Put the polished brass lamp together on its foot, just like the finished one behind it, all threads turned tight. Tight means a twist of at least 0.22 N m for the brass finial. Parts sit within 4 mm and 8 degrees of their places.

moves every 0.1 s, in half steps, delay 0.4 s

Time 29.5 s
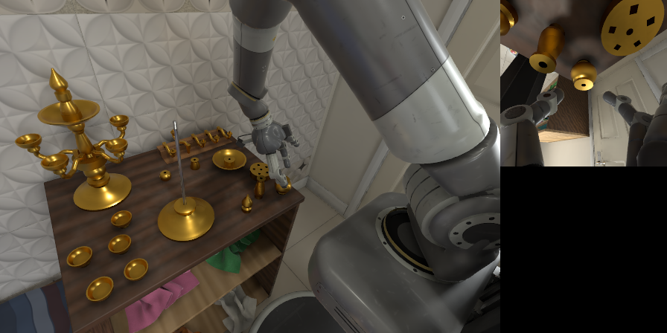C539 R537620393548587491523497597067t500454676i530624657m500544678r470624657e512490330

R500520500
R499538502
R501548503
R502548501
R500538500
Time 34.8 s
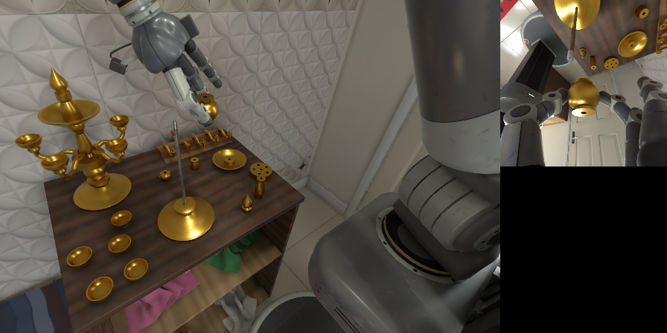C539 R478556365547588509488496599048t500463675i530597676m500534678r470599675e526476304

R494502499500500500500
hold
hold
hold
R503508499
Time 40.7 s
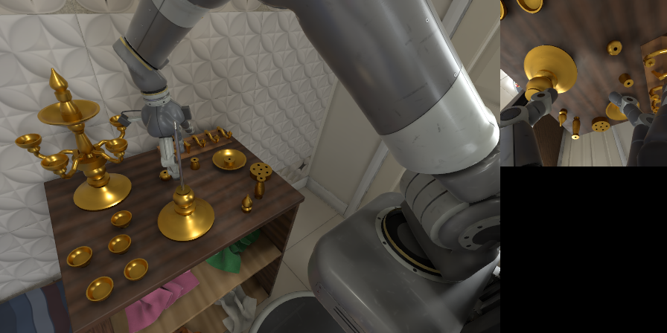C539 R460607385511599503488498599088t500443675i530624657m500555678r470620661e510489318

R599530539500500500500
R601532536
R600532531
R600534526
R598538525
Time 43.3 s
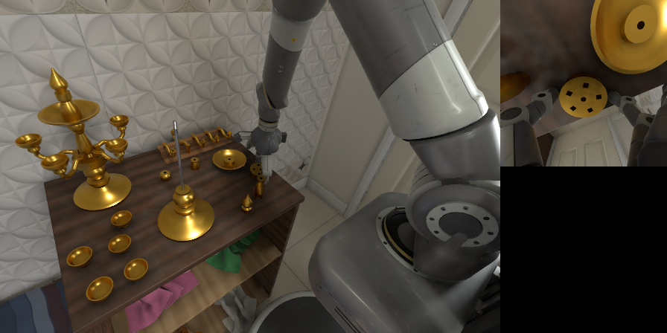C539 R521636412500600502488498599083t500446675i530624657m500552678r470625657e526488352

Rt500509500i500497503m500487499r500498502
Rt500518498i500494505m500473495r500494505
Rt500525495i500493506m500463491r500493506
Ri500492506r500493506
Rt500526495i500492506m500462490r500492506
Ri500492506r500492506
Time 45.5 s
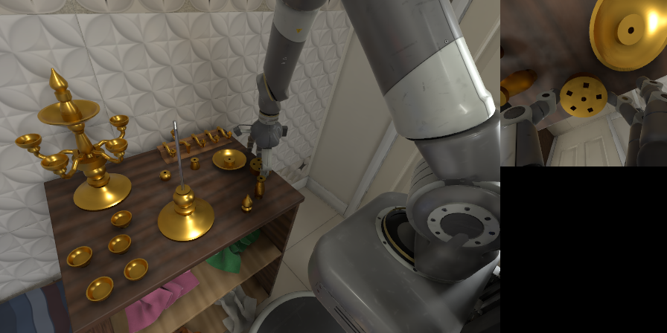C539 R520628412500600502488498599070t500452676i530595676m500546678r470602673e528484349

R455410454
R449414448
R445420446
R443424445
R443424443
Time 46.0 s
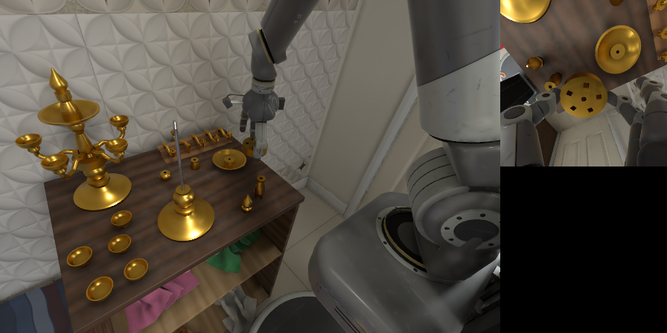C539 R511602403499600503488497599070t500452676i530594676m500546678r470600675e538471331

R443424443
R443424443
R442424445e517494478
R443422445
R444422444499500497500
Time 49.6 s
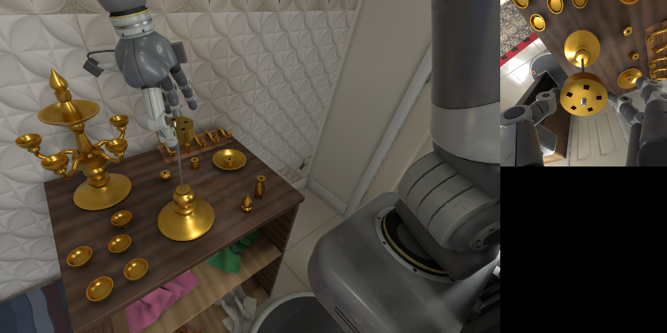C539 R466567359523597505489497599071t500452676i530594676m500546678r470594676e531472307

R498548499503500483500
R500570500499500493500
R500578500
R500582500
R500582500502500501500
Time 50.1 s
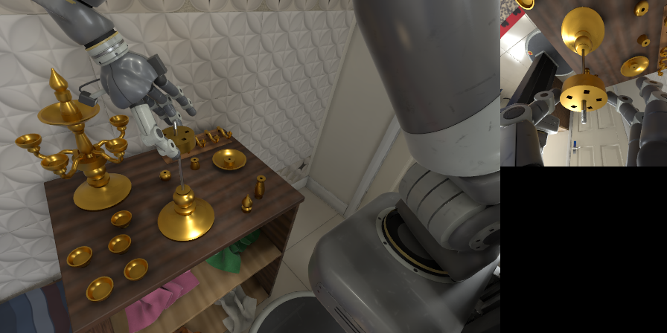C539 R465573359546588508489497599071t500452676i530594676m500546678r470594676e515484306

R500578500
R500562500
R502544501
R502528501
R500518500
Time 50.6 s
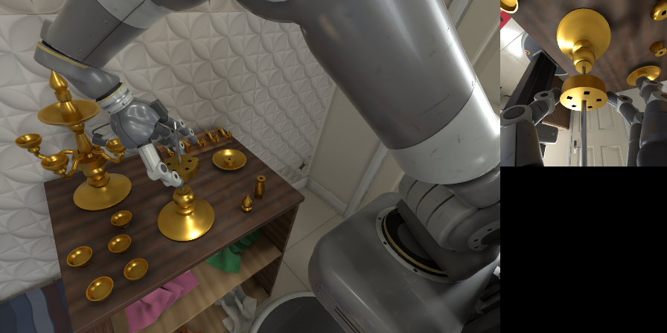C539 R465595359550586508489497599071t500452676i530594676m500546678r470594676e506493306

R500508500
hold
hold
R500504500t500508499m500486498
Rt500500501m500499500
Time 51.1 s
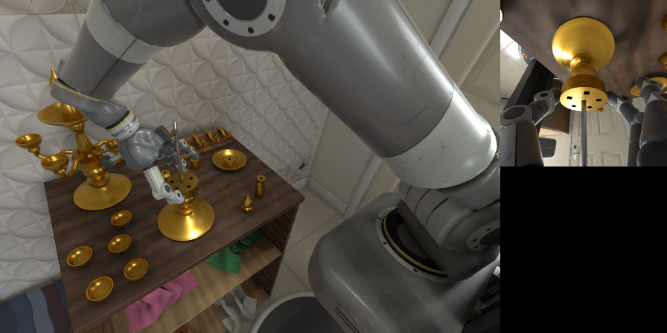C539 R465607359549587508489497599071t500452676i530594676m500546678r470594676e502497306

Rt500499500m500501500
Rt500498500m500503500
Rt500497500m500503500
Rt500490501i500509496m500510500r500509496
Rt500484501i500519490m500513500r500519490
Rt500486500i500520489m500510500r500518490
Rt500497499i500522485m500498500r500522485
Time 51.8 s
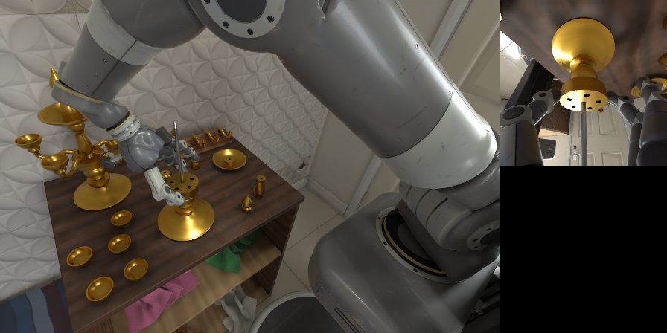C539 R465608359549587508489497599075t500450676i530594676m500549678r470594676e502498306

Rm500495500
Rt500504499r500510492
Rt500500499m500499500
Rt500501500i500501499m500491499r500499501
Rt500501500i500502498m500499500r500501499
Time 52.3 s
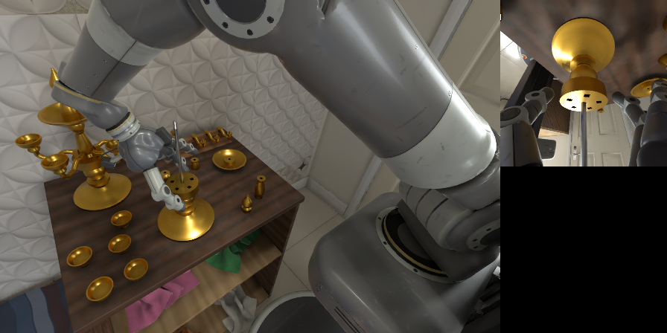C539 R465608359549587508489497599101t500436677i530617664m500560678r470615665e502498306

Rm500499500
Rt500505500i500503497m500503500r500501499
Rt500504500
hold
R493486501
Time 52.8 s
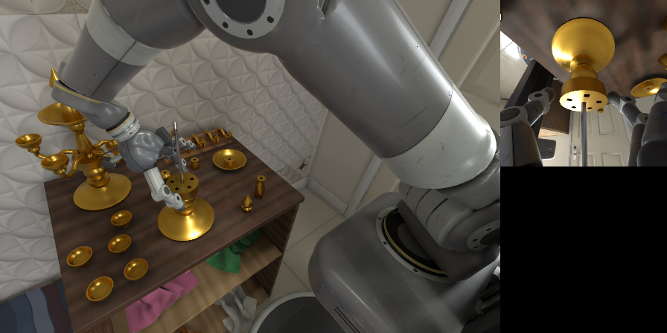C539 R465608359549587508489497599089t500439676i530622659m500551678r470624658e502498306

R478462502e499500497
R463444516
R453440540
R465458570t500508500i500503498m500491500
R496488594t500512500m500488500
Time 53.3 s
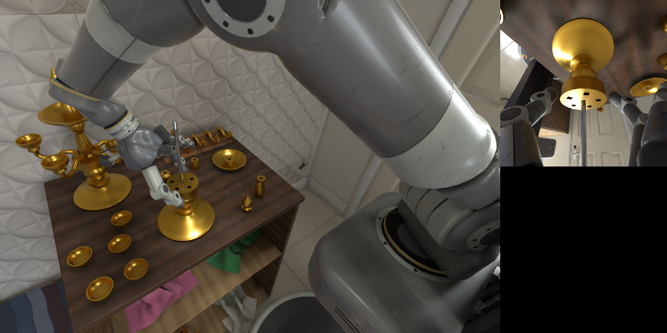C539 R464605359549587508489497599088t500443676i530622659m500554678r470625657e502498306

R530510597t500512500m500488500
R561514587t500512500m500488500
R585512566501498503500t500512500m500489500
R598508546503494504500t500510500m500495500
R605510529502488501500t500505500m500496500
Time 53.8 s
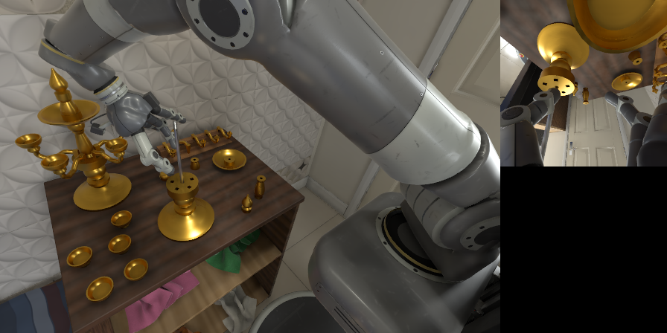C539 R458595376549587508489497599072t500450676i530624658m500546678r470625657e499502315

R609516515502478501500t500501500
R608522503502470501500t500505499i500497503m500490498r500496503
R606528491502468501500t500502500i500500501m500497500r500499500e552448469
R604536482502468501500t500507499i500496504m500492499r500496503e549456470
R600544478501468498500t500500501i500501499m500504501r500503498
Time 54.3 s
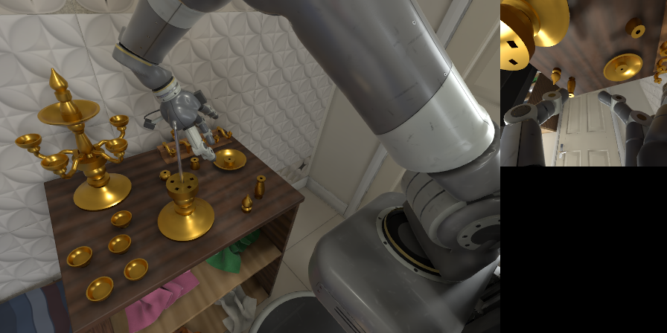C539 R482599390548587511483497598049t500463676i530625657m500535678r470625657e507492319

R586544477501472498500
R564538481500482500500
R537528486500490500500t500499500i500503497
R515512494
hold
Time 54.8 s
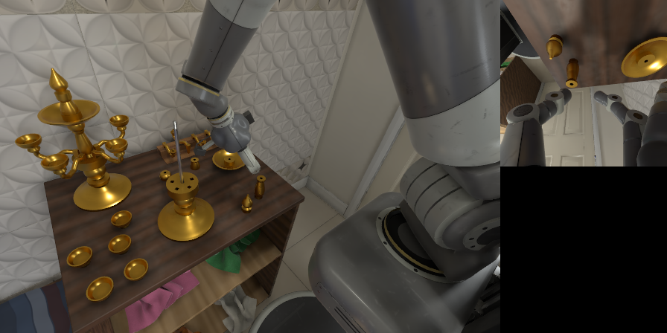C539 R511609387542587525455496589040t500467676i530622659m500529678r470624658e521479313

hold
hold
R500526500
R500550500
R502562501
R502560501
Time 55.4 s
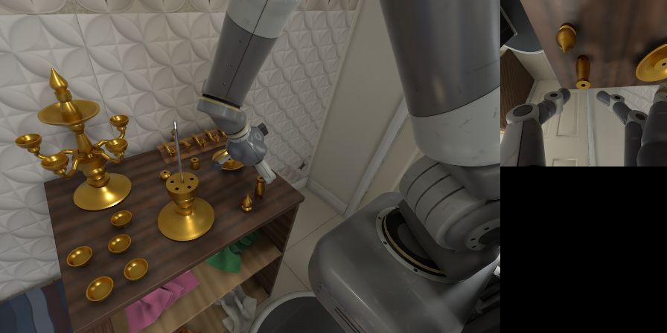C539 R517614384540587528449496586044t500465676i530622659m500533678r470625657e523477312

R502548501
R500534500
R500516500
R500504500
hold
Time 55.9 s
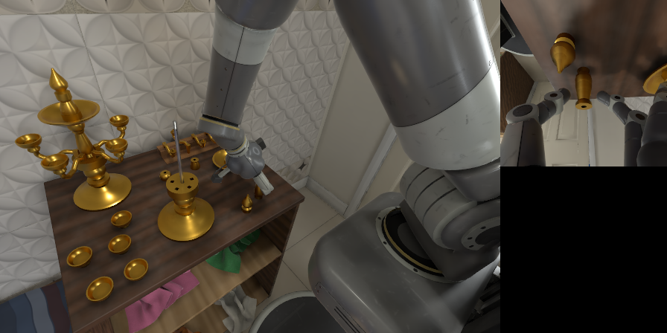C539 R517626385541587528449496586044t500465676i530622659m500533678r470625657e514485314

Rt500505500i500503497m500496500
Rt500506500m500495500
hold
Rt500506500i500503497m500495500
Rt500506500m500495500
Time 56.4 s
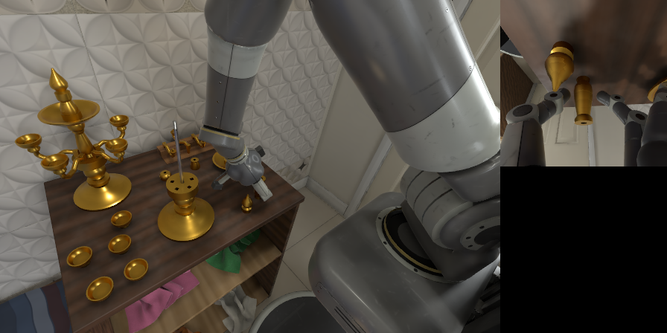C539 R517631385540587528449496586044t500465676i530622659m500533678r470625657e511488315

Rt500506500m500495500
Rt500501500m500495500
Rt500502499m500499499
Rt500510496i500502498m500487495r500498502
Rt500519493i500498501m500475490r500494505
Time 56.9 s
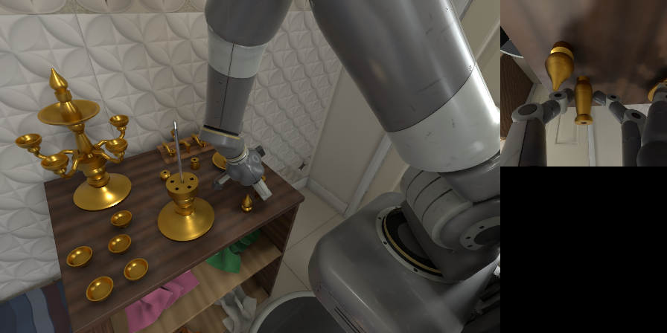C539 R517631385540587528449496586029t500473676i530621660m500525678r470625657e511488315

Rt500524490i500495504m500467485r500491508
Ri500493505r500492507
Ri500495504m500467485r500492506
Ri500497502r500492506
Rr500494504
hold
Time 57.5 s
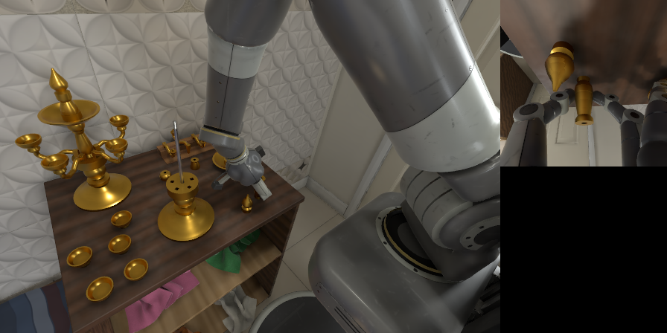C539 R517631385540587528449496586024t500476675i530615665m500523677r470620661e511488315

Ri500501499
hold
hold
R497488496
R495476493
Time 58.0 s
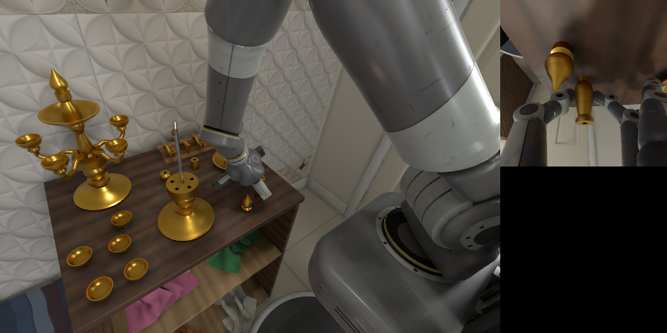C539 R517631385540587528449496586024t500476675i530606672m500523677r470606672e511488315

R485452485
R476428477
R467410468
R463402463
R460400464
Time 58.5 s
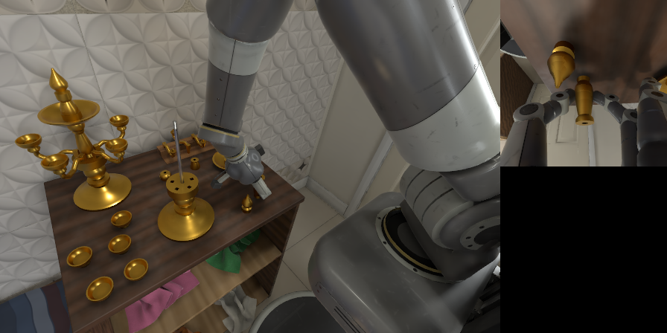C539 R517629384540587528449496586024t500476675i530603673m500523677r470604673e512486314

R458402465
R454402467
R452402466
R451402468
R448402471
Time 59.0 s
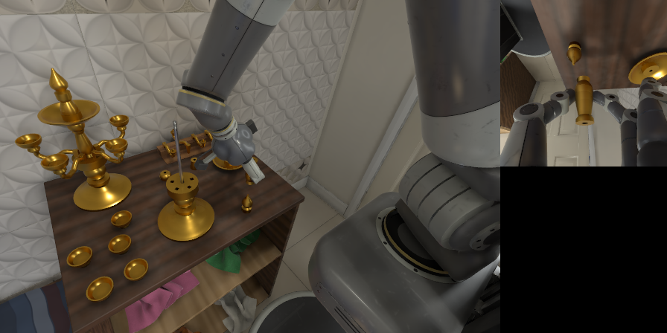C539 R508605376539588528449495586024t500476675i530603673m500523677r470604673e529474307

R443404475
R440408476501500498500e496504486
R437410478
R432412478
R426418481
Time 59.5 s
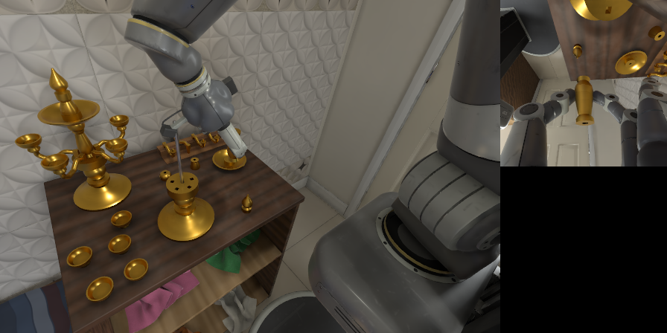C539 R495578367539588528449495586024t500476675i530603673m500523677r470604673e541467304

R425430483
R433460485
R449488490
R472500496
hold
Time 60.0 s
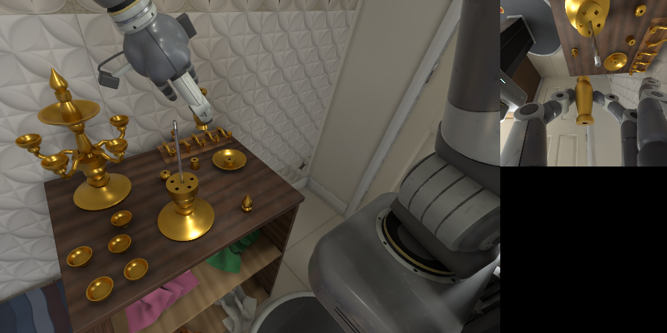C539 R477554361539587529448495586024t500476675i530603673m500523677r470604673e537469301

hold
hold
R500508500502500501500
R503518499503500504500
R503518499
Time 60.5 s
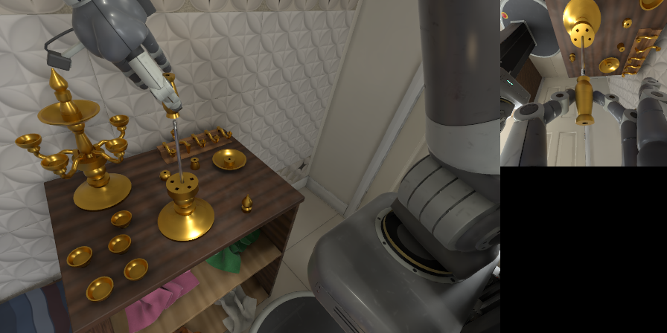C539 R465549358540587528449496586024t500476675i530603673m500523677r470604673e528475300

R502512501
R500506500
hold
hold
hold
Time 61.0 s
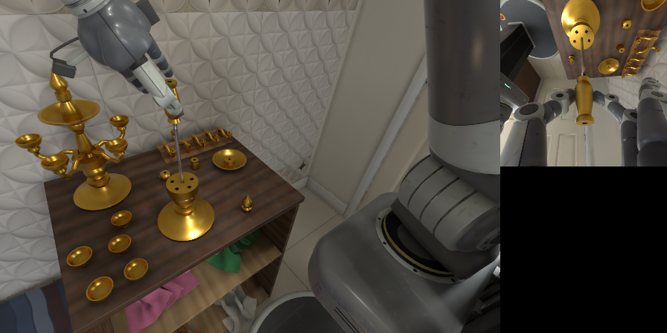C539 R466552358539587529449494586024t500476675i530603673m500523677r470604673e529474300

R500512500
R500528500
R500548500
R500564500
R501574498500500500500e476516489
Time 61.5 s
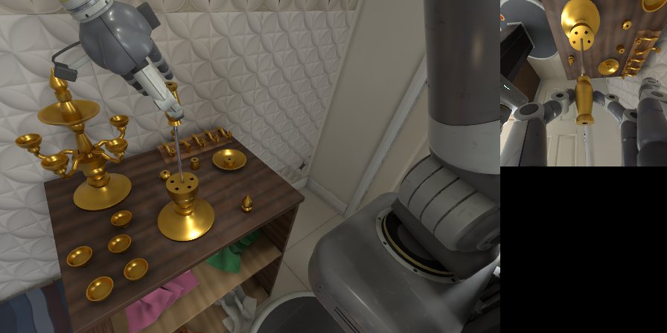C539 R466553359538587529449494586024t500476675i530603673m500523677r470604673e528474300

R502574501
R500574500
R500574500
R501574498
R501570498
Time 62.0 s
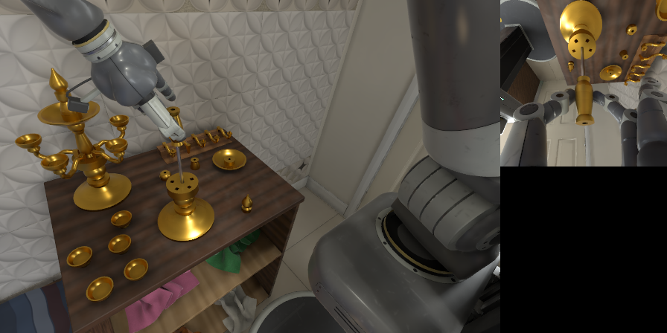C539 R466568359539587529449494586024t500476675i530603673m500523677r470604673e524477299

R502554501
R500536500
R501522498
R501514498
R502506501
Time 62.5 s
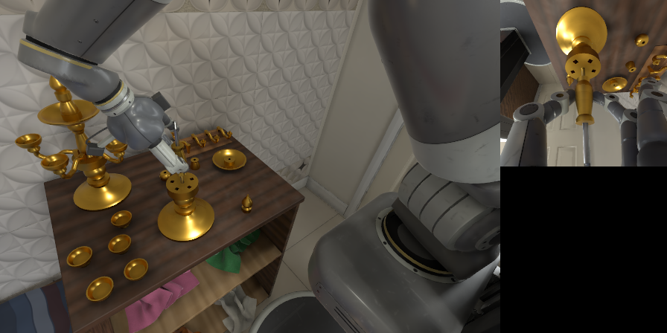C539 R466589359539587529449494586024t500476675i530603673m500523677r470604673e516483298

hold
R500502500
hold
R502504501t500516494i500504498m500474489r500503498
Rt500505498i500501499m500491497r500501499
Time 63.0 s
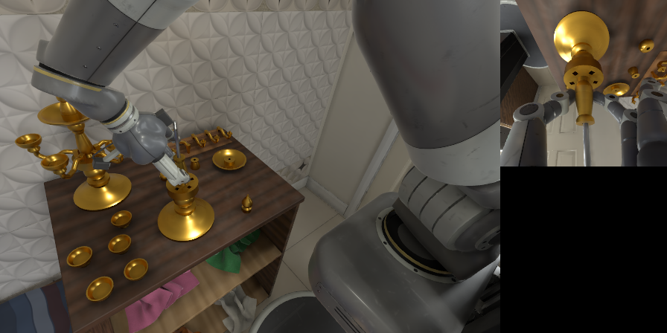C539 R466596358539587529449494586024t500476675i530603673m500523677r470604673e514485298

Rt500499500i500499500m500501500r500501500
Rt500498500i500499501m500502500
Rt500497500i500496502m500503500
Rt500496500m500503500r500501500
R500500500t500491500i500511493m500507500r500510493
Ri500516490m500505500r500512492
Rt500495501i500518487r500515488
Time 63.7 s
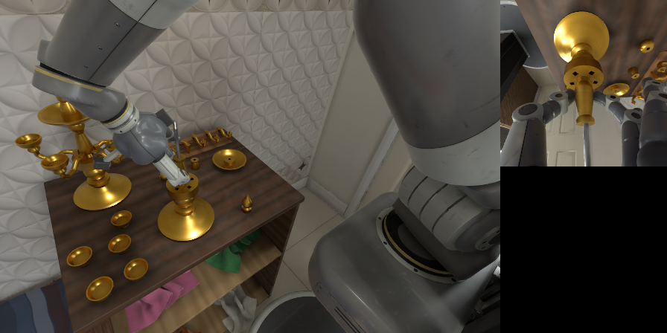C539 R466596358539587529449494586028t500474675i530603673m500526677r470603673e514485298

Ri500512491r500513490
Ri500509492
Ri500508493r500505496
Rm500501501r500505496
Rr500504496
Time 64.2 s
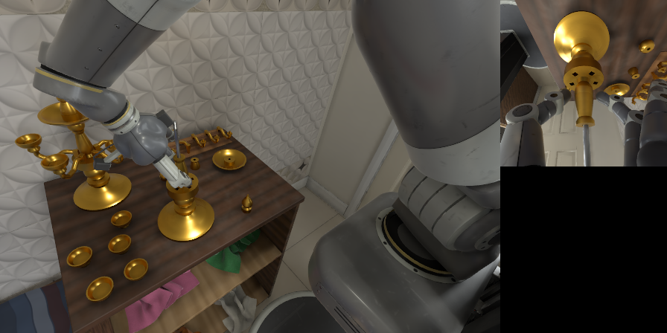C539 R466596359539587529449494586042t500466675i530614666m500532678r470612667e514485298

R498496499500502500500t500497500m500503501
R487476495498508503500m500502500r500504496
R473454494496516507500
R457440508494528510500
R445444529492538514500
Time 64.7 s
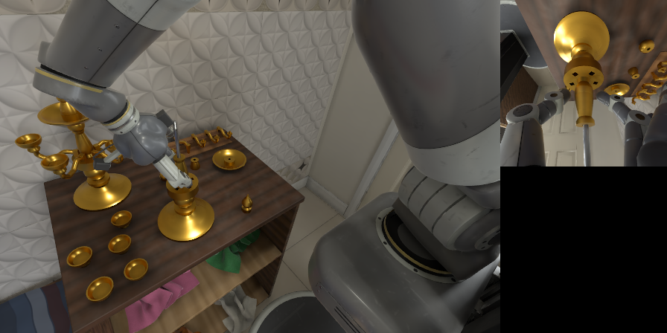C539 R466596359539587529449494586044t500465676i530624658m500533678r470621660e514485298

R445472557490544517500
R457504581493546521500
R474522591495548522500
R488528592497548521500e480526556
R496532589499548522500e487522548
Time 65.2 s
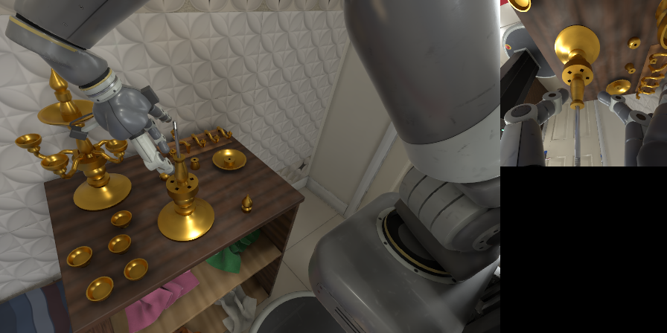C539 R457584360536591519467494594049t500463676i530624657m500535678r470621660e513486303

R496536585501548523500
R485546576503548523500
R473558565506548522500
R469576547510550519500
R474590531509550517500
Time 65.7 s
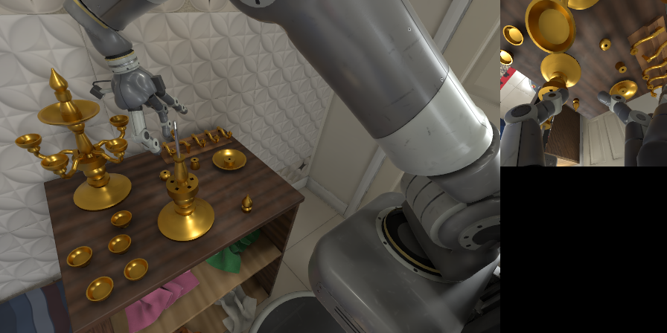C539 R450589382523597501512496599049t500463676i530624657m500535678r470621660e505494319

R481600517508546514500
R490602510507542508500
R495588504504532505500
R497566501503522504500
R500536500
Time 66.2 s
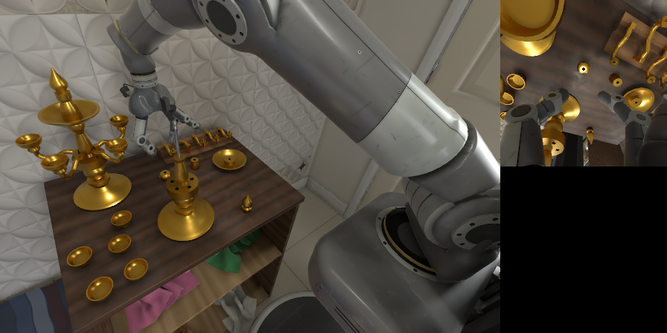C539 R443607397506600500556497583049t500463676i530624657m500535678r470621660e499504327

hold
hold
hold
R502524501
R503546502
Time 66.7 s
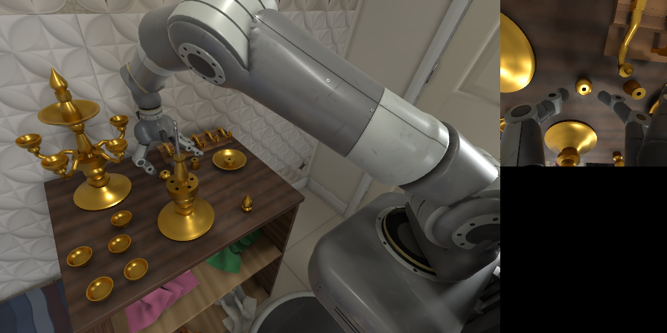C539 R441627399502600501575498566049t500463676i530624657m500535678r470621660e494514328

R503548502
R500532500
R500516500
hold
hold
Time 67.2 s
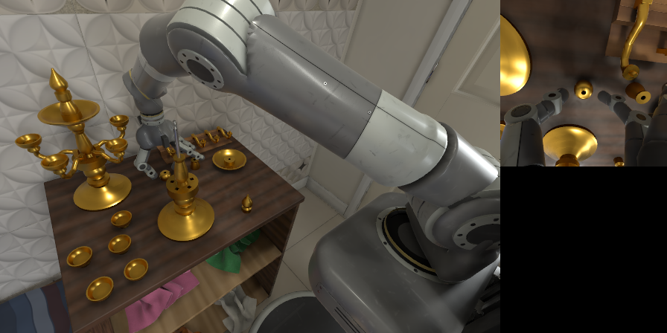C539 R441632399502600502575497566049t500463676i530624657m500535678r470621660e493517328

Rt500504500m500495500r500504497
Rt500505500
R500502500501502498500t500505500m500495500
Rt500505500m500495500
Rt500505500m500495500
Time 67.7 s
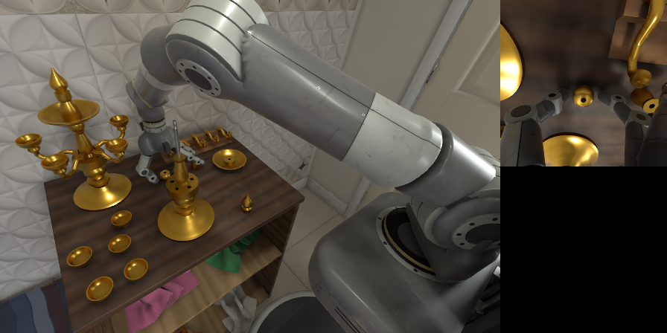C539 R441636399502600501575498566049t500463676i530624657m500535678r470621660e492519329

Rt500505500m500495500
Rt500505500m500500499
Rt500505500
Rt500505499i500499500m500491498r500499501
Rt500513496i500495504m500477493r500495505
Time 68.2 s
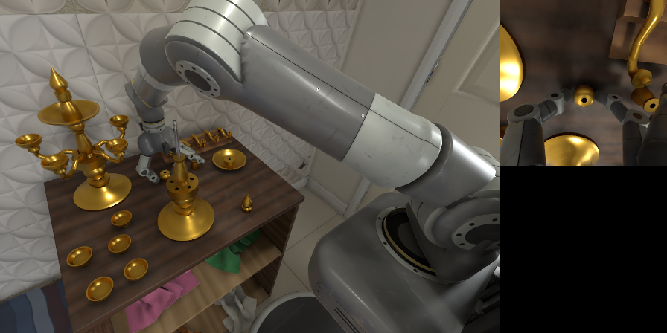C539 R441636399502600502576498565037t500468676i530624657m500528678r470625657e492519329

Rt500520492i500493506m500466486r500493506
Rt500523491i500492506m500466485r500492506
Rt500523491i500492506m500466485r500491507
Ri500492506r500494504
Ri500492505r500497502
Ri500492505r500499500
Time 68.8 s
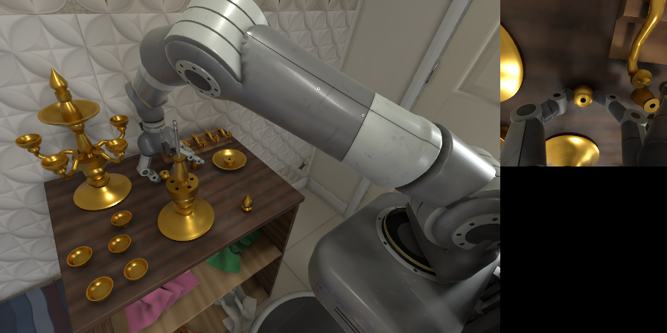C539 R441636399502600501576498565030t500471676i530620660m500525678r470620661e492519329

Ri500492505r500502499
Ri500492505
R502502501i500492504
Ri500493503
hold
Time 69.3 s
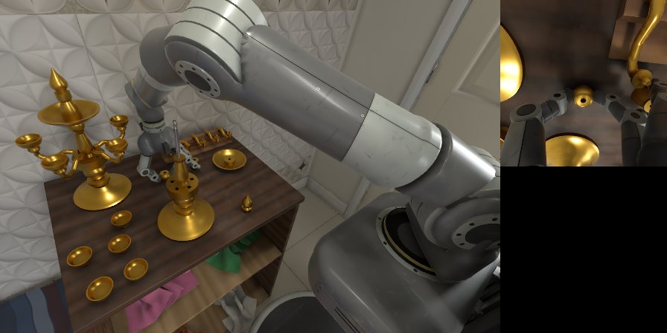C539 R441636399502600502576498565030t500472675i530608669m500525677r470605672e492519329

Ri500497502r500501499
hold
R502498501
R503472499
R505440496
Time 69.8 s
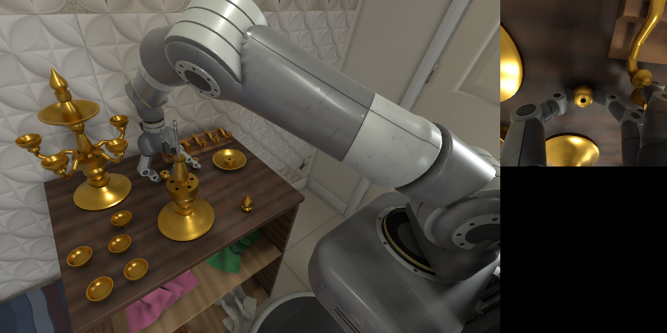C539 R441636399502600502576498565030t500472675i530597675m500525677r470607671e492519329

R509408489e521448475
R516394484e526438469
R523392476e535432467
R528394470e541430463
R532398463e545430461
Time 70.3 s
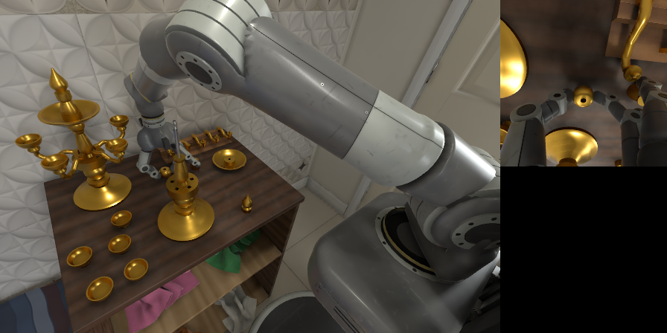C539 R442630399502600502576497565030t500472675i530595677m500525677r470603673e494515328

R535398458e550432459
R536400456
R535402453498498499500
R531400453
R527400451499498497500
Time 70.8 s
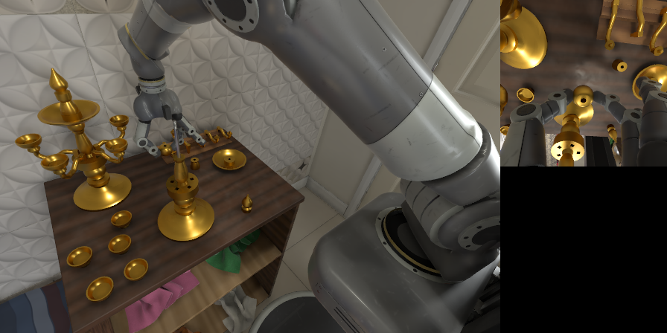C539 R448602391501600502576498565030t500472675i530595677m500525677r470603673e504496317

R527402448
R526404446497496496500
R530408441
R531420437498498499500
R530452441
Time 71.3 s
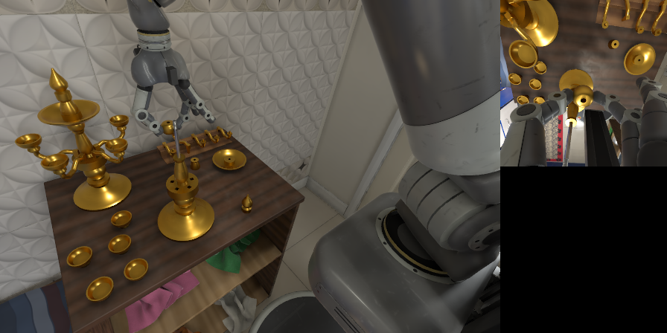C539 R457575379501600502575498566030t500472675i530595677m500525677r470603673e521479307

R526486453e540482486
R512500475499498497500e515494490
hold
hold
R502500501498500499500
